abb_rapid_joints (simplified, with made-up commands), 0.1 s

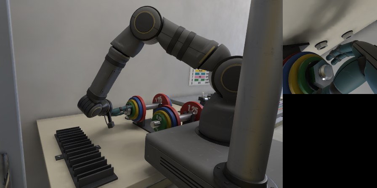R joints -38 53 2 97 -78 80 36, 468 81 96, 1 -100 0, 88 1 -47, 61, tips 9 0 104, 21 74 105, 5 75 106. Torso joints 577. Base. Camera -157 437 301, 80 -57 -18, -57 -82 4
MoveAbsJ [-38.0,53.1,2.2,96.6,-78.2,79.9,36.2], v10, fine, tool0;
g_MoveTo 61.4;
Set_thumb [9.1,0.4,104.1];
Set_index [20.5,73.8,105.3];
Set_middle [5.1,74.9,105.7];
Set_torso [576.8];
Set_base [0.0,0.0,0.0];

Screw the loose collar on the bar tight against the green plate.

MoveAbsJ [-38.2,52.8,2.3,97.5,-78.0,80.0,36.9], v40, fine, tool0;
g_MoveTo 59.6;
Set_thumb [13.1,3.3,104.1];
Set_index [20.5,73.4,105.3];
Set_middle [5.0,74.9,105.7];
